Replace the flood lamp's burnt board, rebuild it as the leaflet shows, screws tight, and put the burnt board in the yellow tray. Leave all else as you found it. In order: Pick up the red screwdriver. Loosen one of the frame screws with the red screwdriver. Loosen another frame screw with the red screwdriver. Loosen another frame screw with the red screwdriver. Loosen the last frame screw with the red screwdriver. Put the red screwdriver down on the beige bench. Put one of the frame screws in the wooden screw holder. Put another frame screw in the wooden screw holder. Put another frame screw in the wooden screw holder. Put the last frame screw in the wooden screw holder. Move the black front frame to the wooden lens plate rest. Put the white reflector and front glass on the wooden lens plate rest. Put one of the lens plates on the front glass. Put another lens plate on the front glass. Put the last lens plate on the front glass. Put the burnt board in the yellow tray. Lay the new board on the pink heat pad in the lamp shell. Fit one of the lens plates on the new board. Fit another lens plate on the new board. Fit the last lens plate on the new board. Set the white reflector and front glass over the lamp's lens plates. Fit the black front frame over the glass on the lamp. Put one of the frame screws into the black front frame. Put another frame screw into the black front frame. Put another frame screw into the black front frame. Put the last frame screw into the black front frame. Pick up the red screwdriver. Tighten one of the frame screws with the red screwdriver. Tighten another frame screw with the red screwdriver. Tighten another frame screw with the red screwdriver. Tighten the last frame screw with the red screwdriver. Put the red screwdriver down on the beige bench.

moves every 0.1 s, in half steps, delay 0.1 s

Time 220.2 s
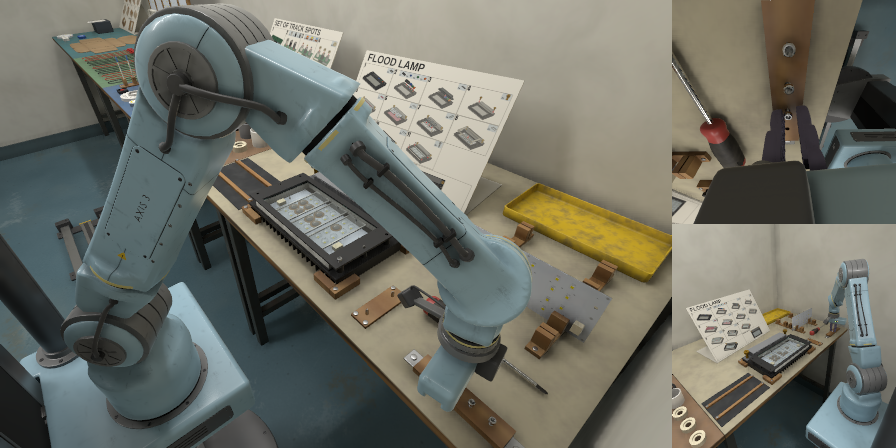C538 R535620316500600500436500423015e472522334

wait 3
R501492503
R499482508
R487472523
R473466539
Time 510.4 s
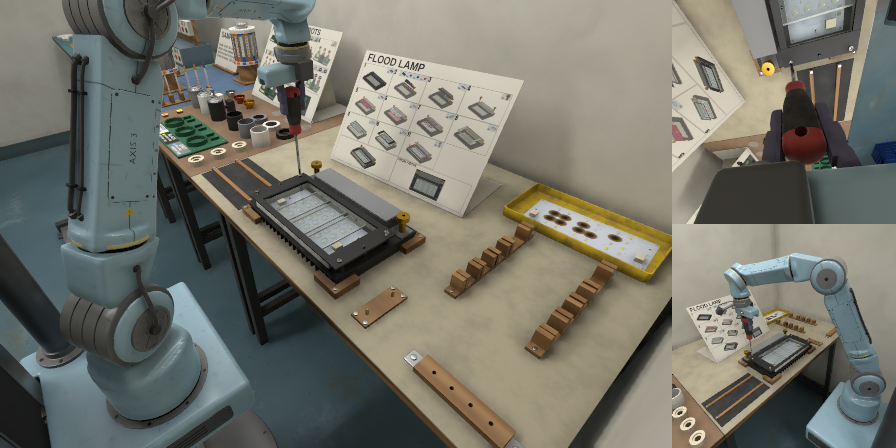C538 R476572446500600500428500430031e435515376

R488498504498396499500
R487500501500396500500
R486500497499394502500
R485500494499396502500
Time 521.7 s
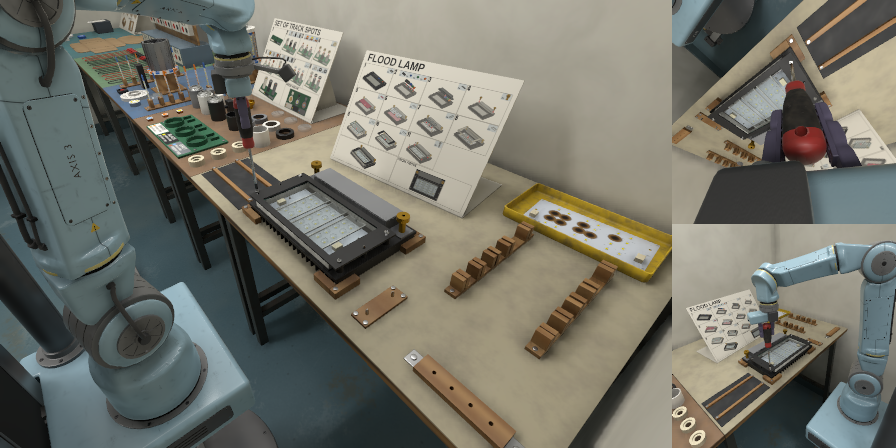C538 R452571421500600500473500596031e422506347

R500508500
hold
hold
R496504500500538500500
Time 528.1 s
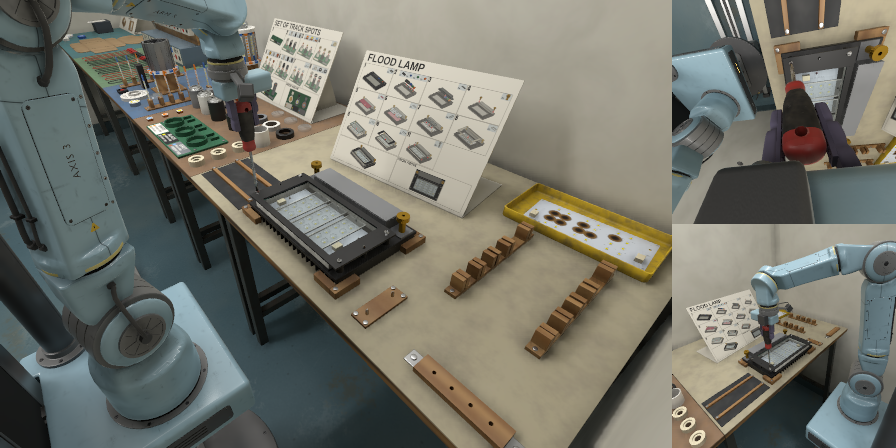C538 R448572422500600500579500561031e421506347

R493504512500596500500
R495504513500596500500
R499504515500596500500
R501504513500594500500
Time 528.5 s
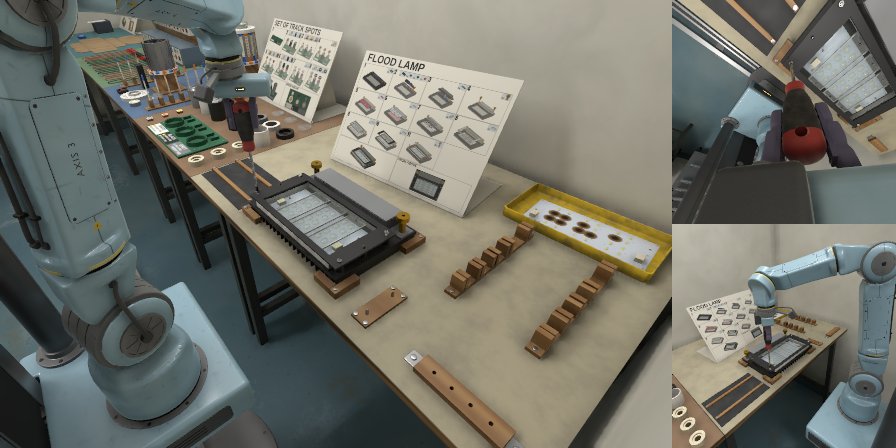C538 R447572424500600500600500495031e422506348

R504504512502598501500
R506504513500600500500
R508504514500600500500
R509504510500600500500
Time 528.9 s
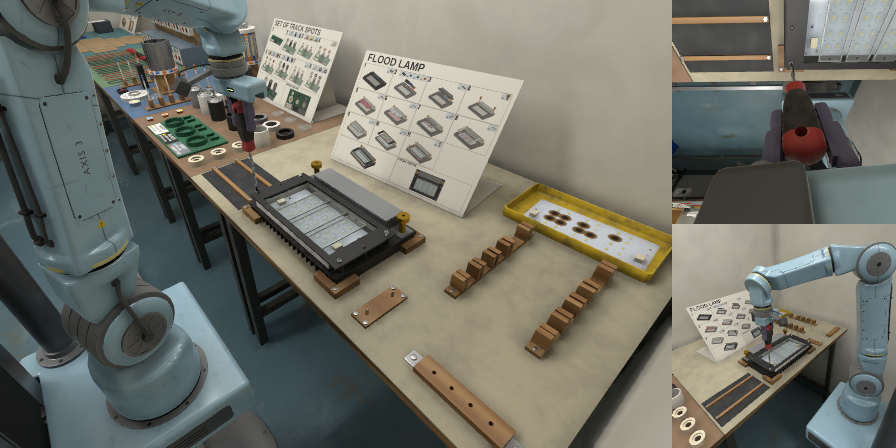C538 R448572427500600500571500430031e423507351

R512504509502600501500
R512504507500600500500
R513504505500602500500
R515504501500602500500
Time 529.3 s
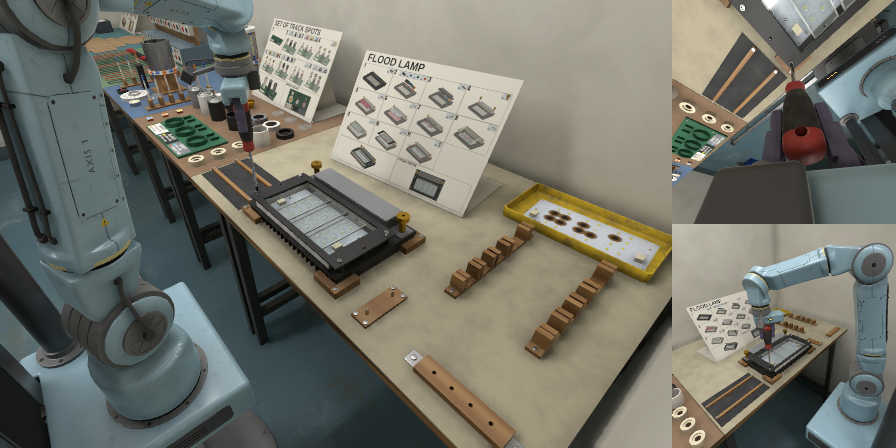C538 R450572428500600500504500400031e424507353

R513504499500604500500
R513504494501604498500
R512504491501604498500
R510504491500604500500
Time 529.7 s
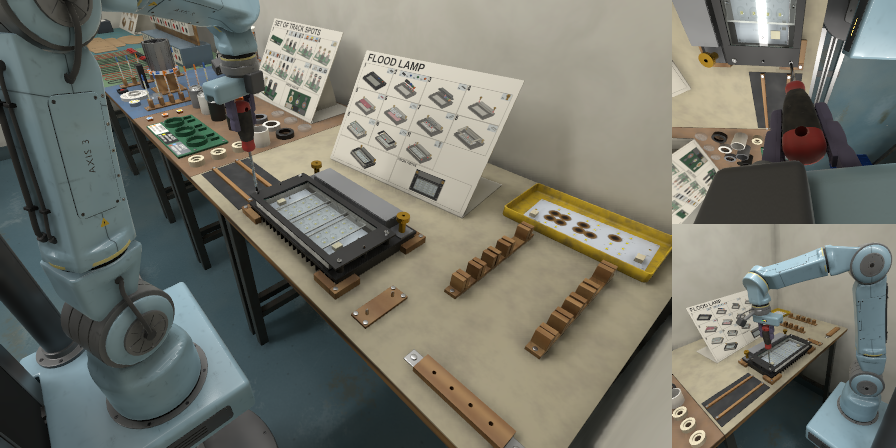C538 R453572428500600500433500426031e425507353

R508504490500602500500
R507504488501604498500
R503504486500602500500
R502504488500598500500
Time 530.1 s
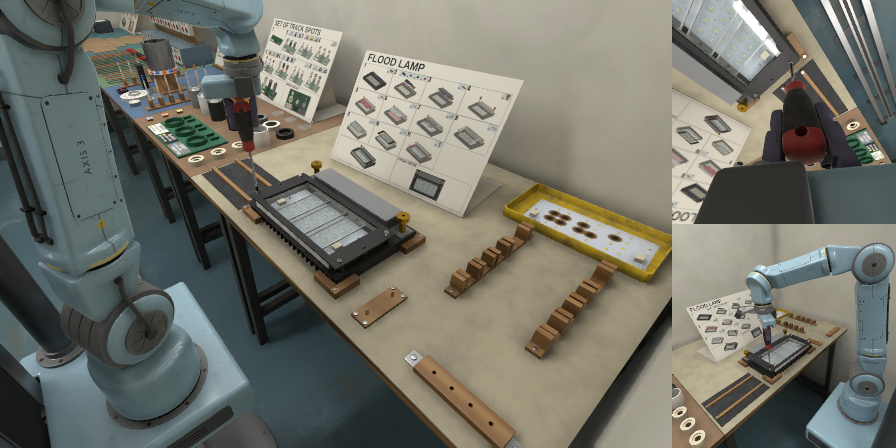C538 R455572425500600500400500493031e424507352

R499504491500570500500
R500504496500530500500
hold
hold
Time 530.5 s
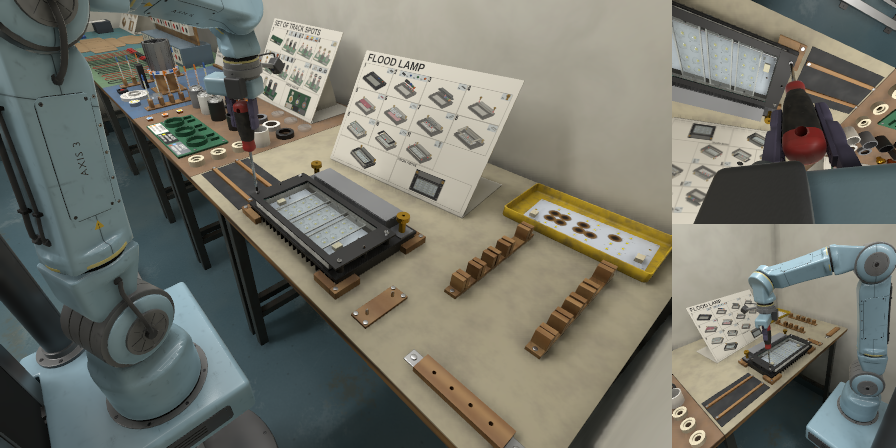C538 R455572423499600500405499532031e423507350

R500498506500462500500
R500492513501420498500
R497490514500402500500
R496494511500402500500
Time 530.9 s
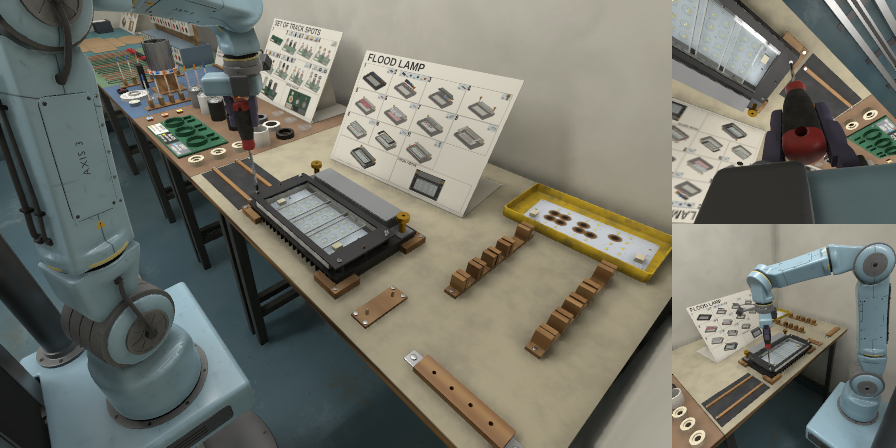C538 R455571425500600500400500494031e424507351

R495498513500400500500
R491500512500398500500
R490500509500398500500
R487500506500400500500
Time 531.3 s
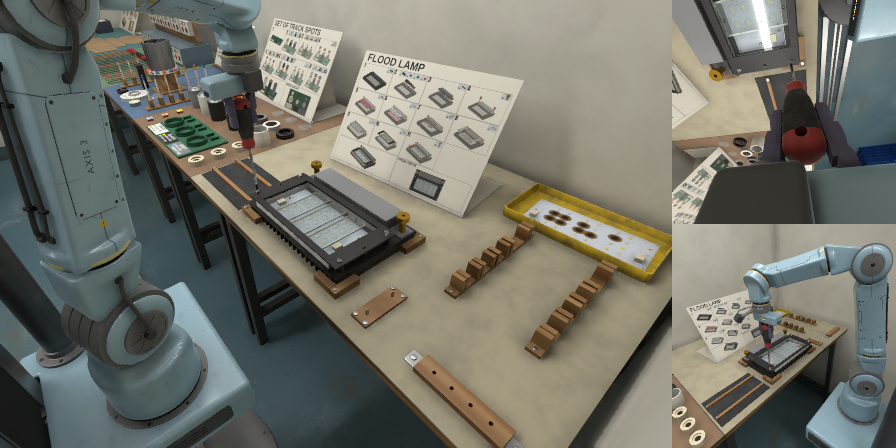C538 R453571428500600500432500426031e424507353

R486500503498398499500
R487500501498400499500
R487500500500400500500
R487500495500402500500
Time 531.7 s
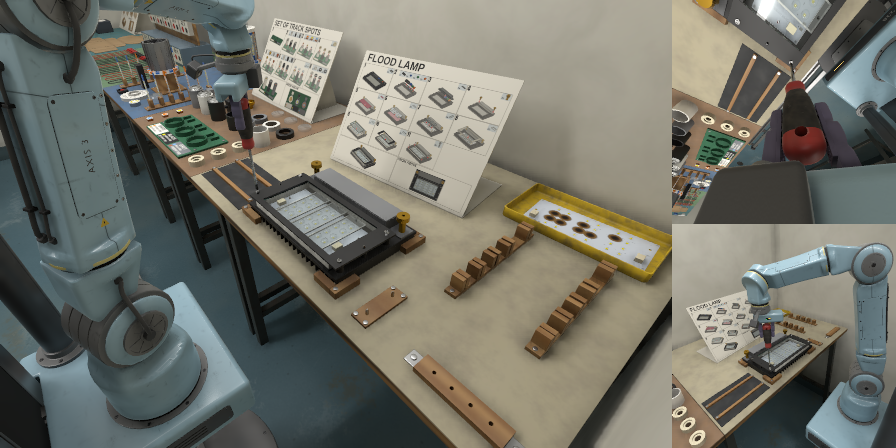C538 R451571428500600500503500400031e424507353

R488498493500400500500
R489498494500402500500
R491500490500402500500
R491500488500404500500
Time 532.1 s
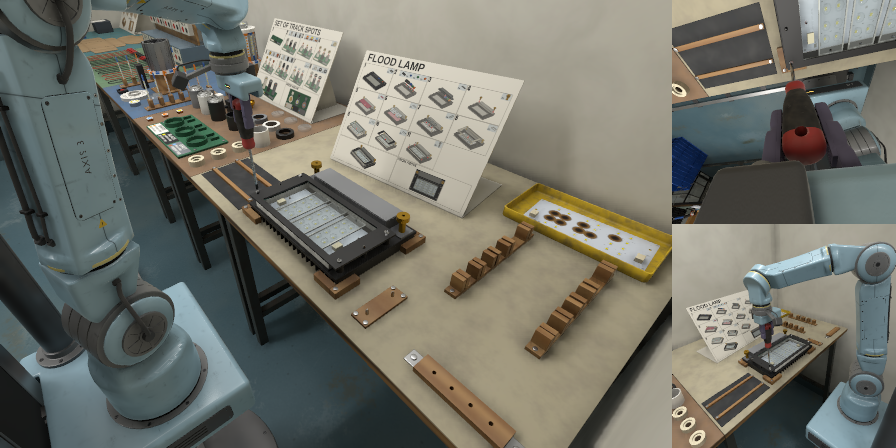C538 R448571427500600500571500429031e423507351

R496498488500406500500
R498500489500406500500
R500500487500408500500
R503498486500406500500
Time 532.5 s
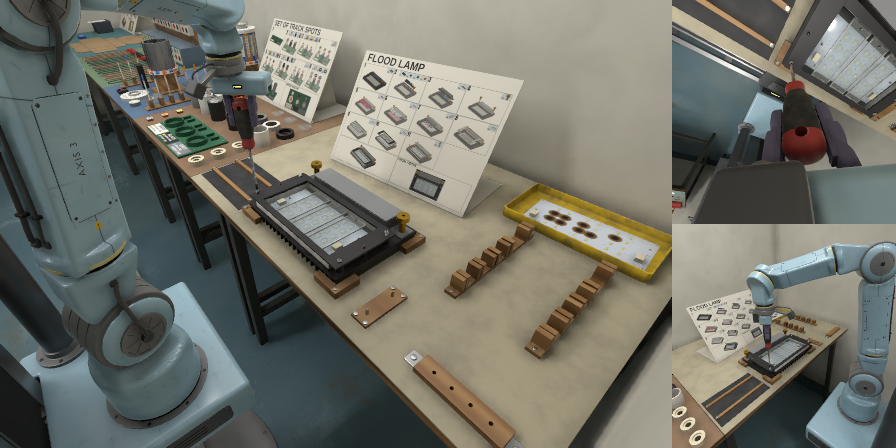C538 R447571424500600500600500494031e422507349

R505498487500408500500
R506500489500408500500
R508500490500406500500
R509502493500408500500
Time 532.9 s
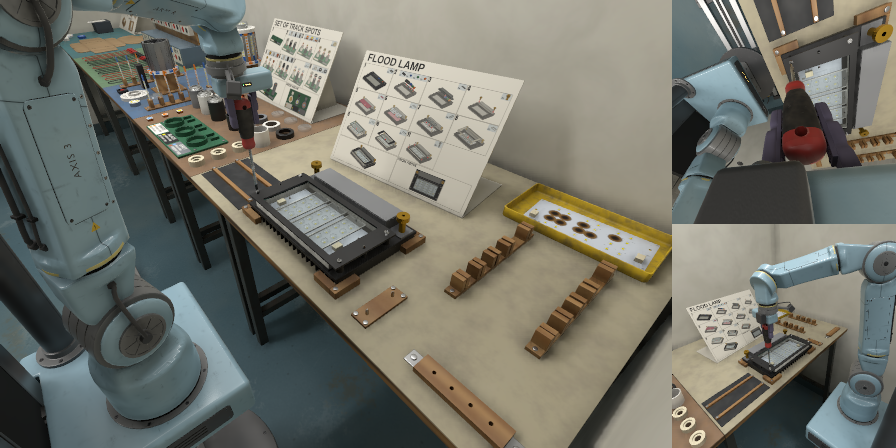C538 R448571422500600500580500561031e421506347

R511506493500406500500
R512510496502408501500
R507510498502460501500
R495504502500536500500
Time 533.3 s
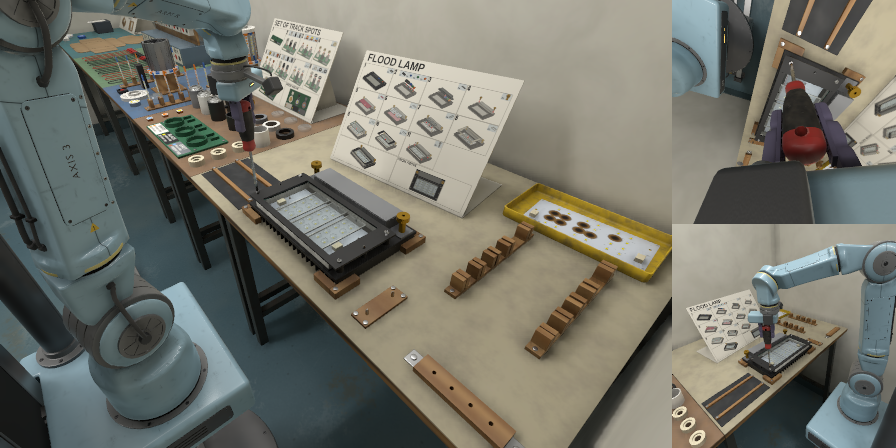C538 R451572420500600500526500597031e421506347

R490504505500582500500
R489504507500594500500
R488504509500594500500
R490504511500594500500
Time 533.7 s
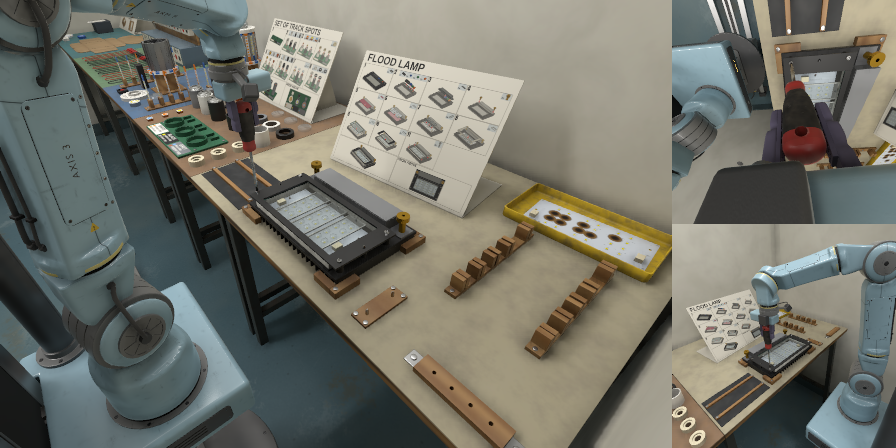C538 R449572421500600500575500566031e421506347

R493504512500594500500
R495504513500596500500
R497504514500596500500
R500504513500594500500
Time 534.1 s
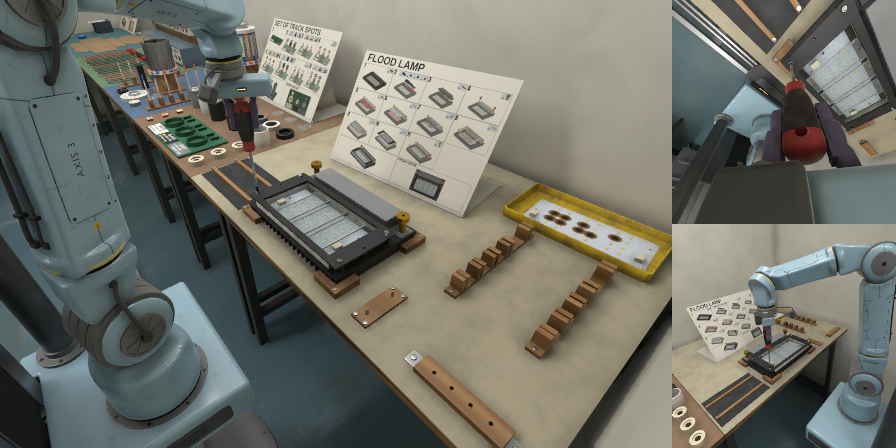C538 R447572424500600500600500502031e422506348

R503504514500598500500
R506504513500600500500
R506504513500600500500
R509504510500600500500
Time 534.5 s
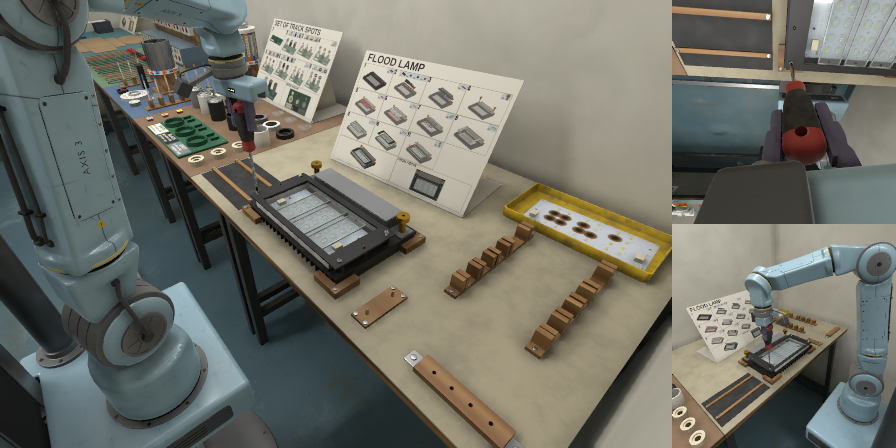C538 R448572427500600500576500435031e423507351

R512504509502598501500
R512504507502600501500
R513504505500602500500
R514504503500604500500
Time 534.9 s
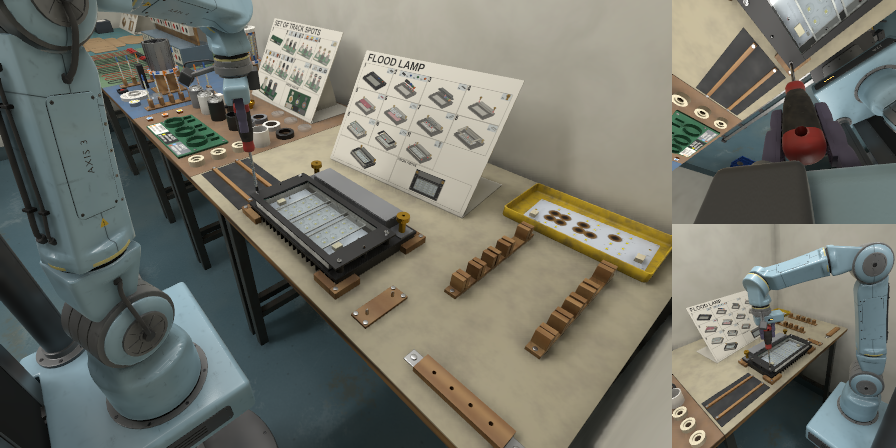C538 R450572428500600500512500401031e424507352

R515504499500604500500
R514504497500604500500
R513504494500606500500
R509504493501604498500
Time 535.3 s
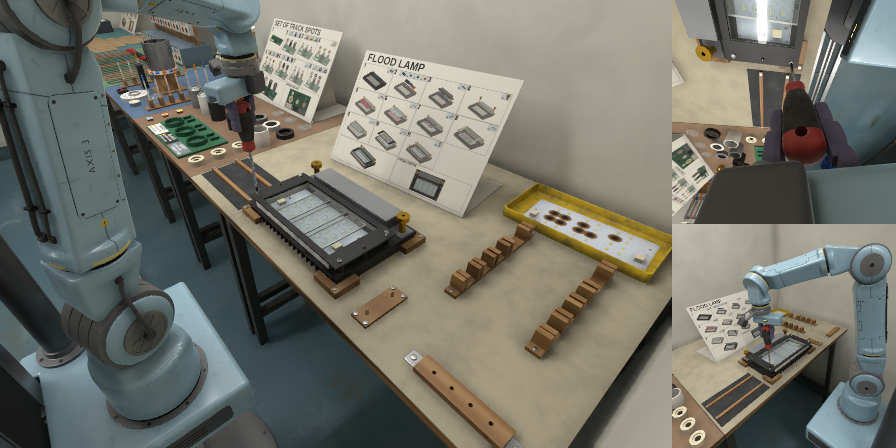C538 R453572428499600500439500421031e425507353

R508504490501602498500
R507504488500602500500
R505504487500602500500
R502504488500600500500
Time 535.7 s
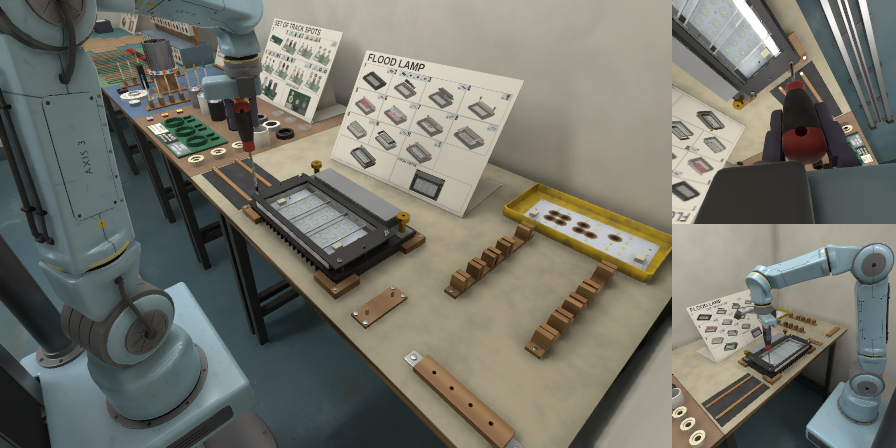C538 R455573425500600500401500486031e424507352

R500504489500584500500
R500504494500548500500
hold
hold
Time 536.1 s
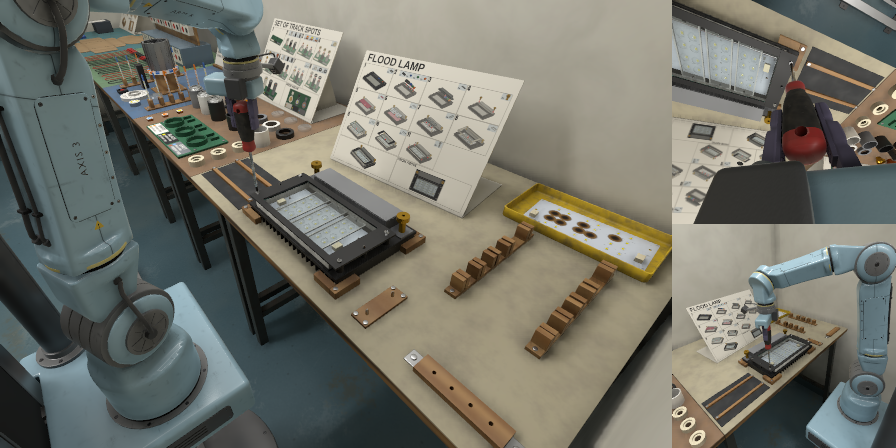C538 R455573423499600500406499533031e423507350

R500498506501460498500
R500492513501418498500
R499490515500402500500
R496494511500402500500
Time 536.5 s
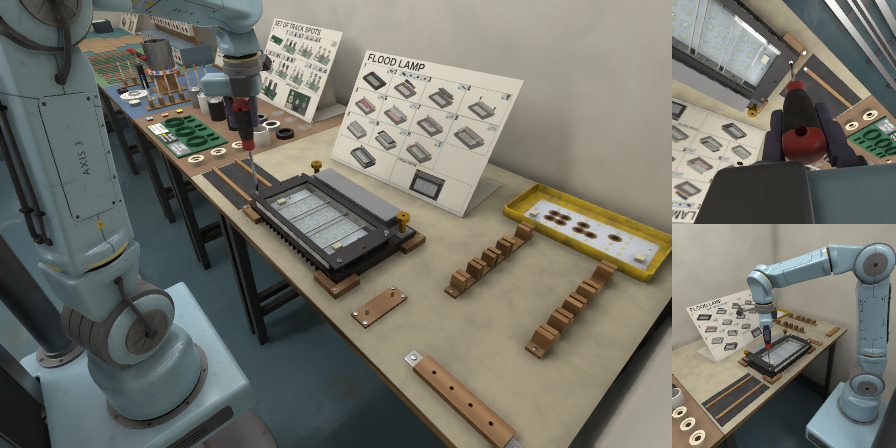C538 R455572425500600500400500494031e424507351

R493498512500400500500
R491500512500400500500
R490500509498398499500
R487500506498398499500
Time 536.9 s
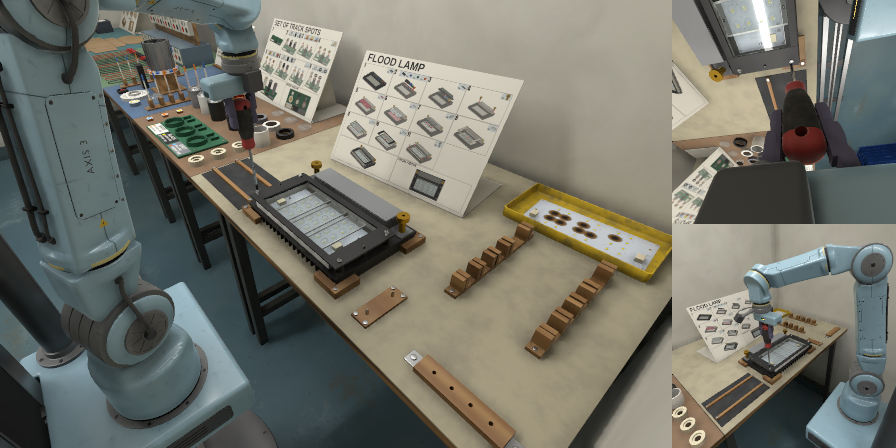C538 R453571428500600501432500427031e424507353

R485500505500398500500
R487500501499402502500
R488498498500400500500
R489500496500398500500
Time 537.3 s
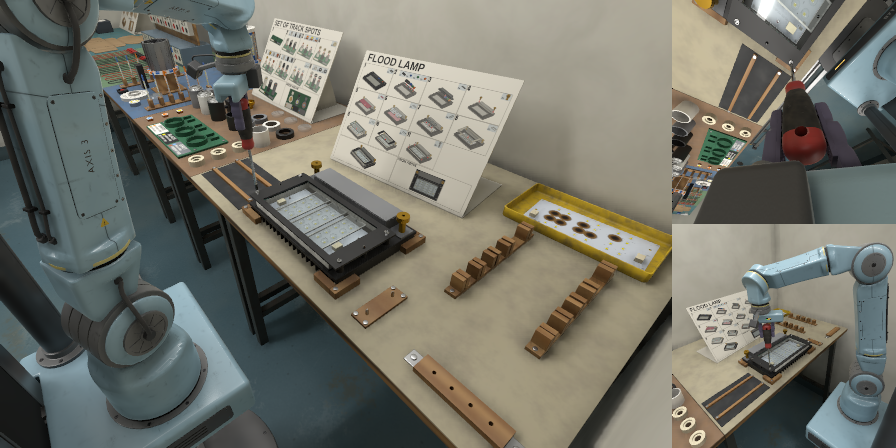C538 R450571428500600500503500400031e424507353

R488500493500400500500
R488500493500398500500
R491498490500400500500
R493498489500402500500
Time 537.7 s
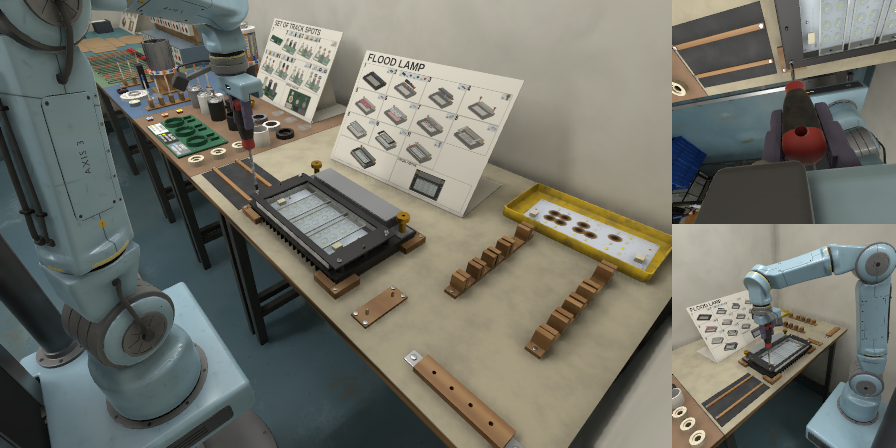C538 R448571427500600500572501431031e423507351

R496500488500406500500
R497500486500404500500
R500500487501404498500
R502498488501404498500
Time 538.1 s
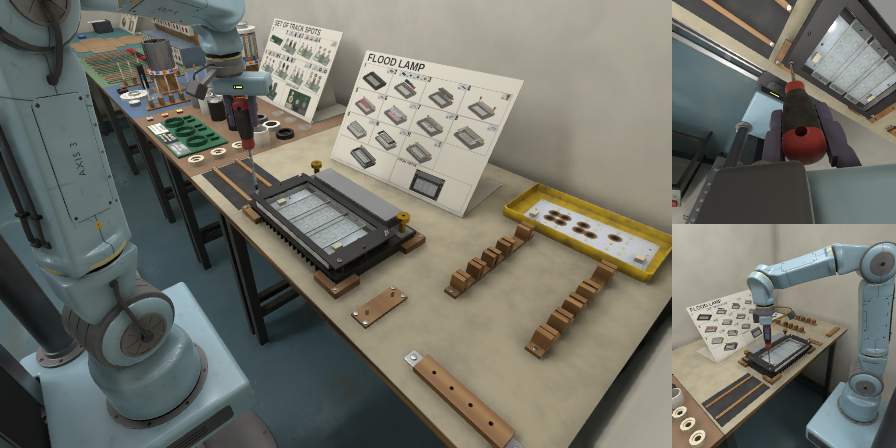C538 R447571424500600500600500497031e422507349

R505498487500408500500
R507500488500408500500
R510500491500408500500
R511502493500406500500
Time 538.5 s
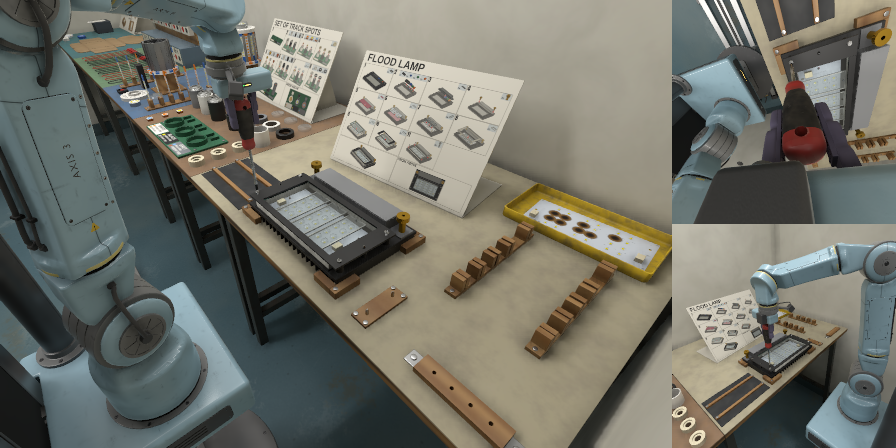C538 R448571422500600500577500563031e421506347

R512508496500404500500
R510512495500414500500
R503508499500478500500
R493504502500552500500
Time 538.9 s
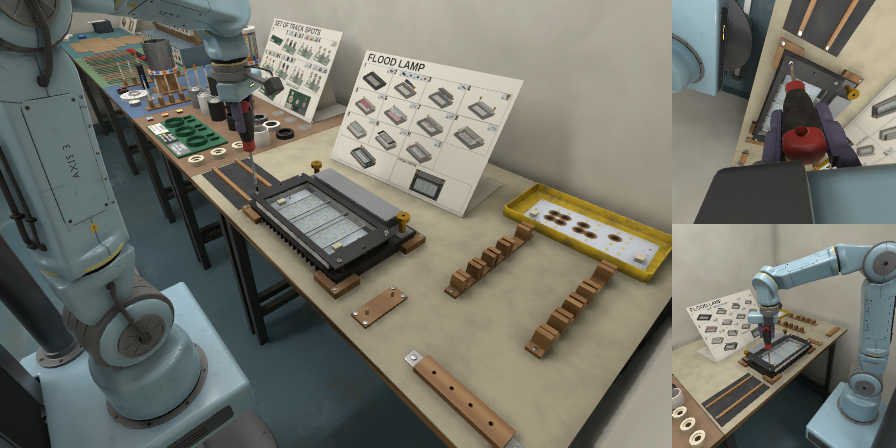C538 R451573421500600500525500597031e421506347

R490504505500586500500
R489504507500594500500
R490504509500596500500
R491504512500594500500
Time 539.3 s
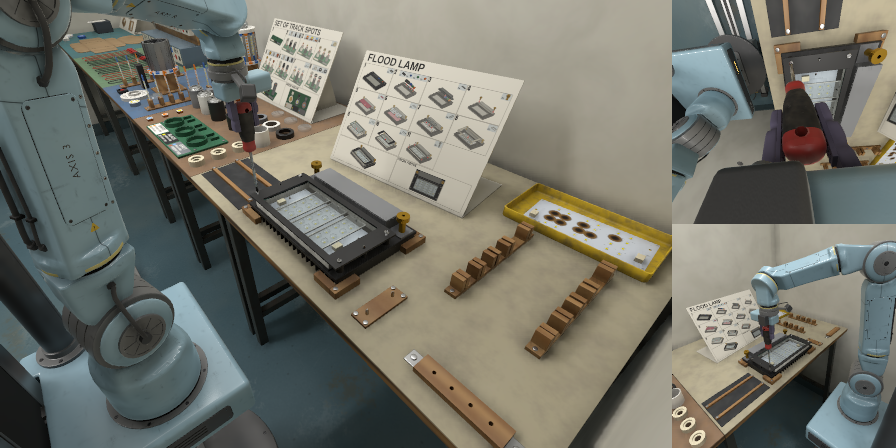C538 R448573421500600500577500564031e421506347

R493504512500594500500
R495504513500596500500
R497504514500596500500
R500504513500596500500
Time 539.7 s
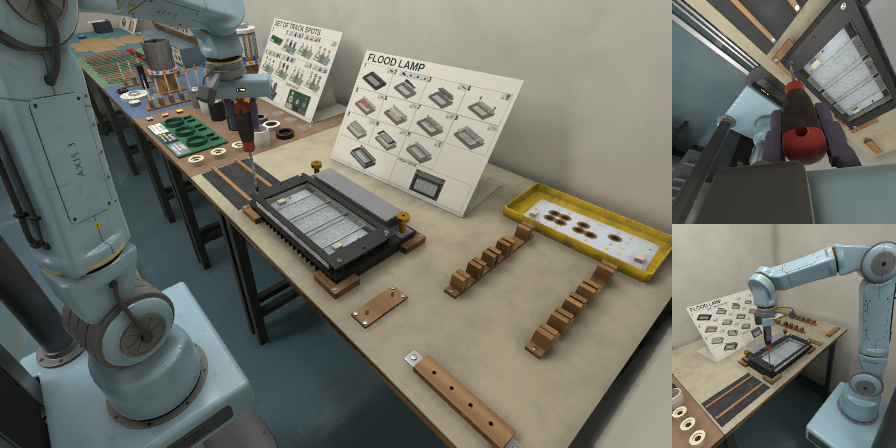C538 R447573424500600500600500498031e422506348

R503504514502596501500
R506504513502598501500
R508504514500598500500
R509504512500600500500
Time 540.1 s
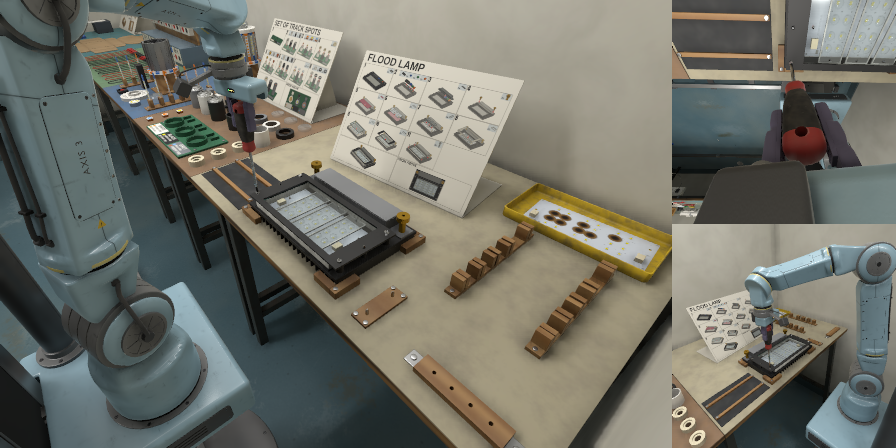C538 R448573427500600500574500432031e423507351

R512504509500598500500
R513504505502600501500
R513504505501604498500
R514504503501604498500
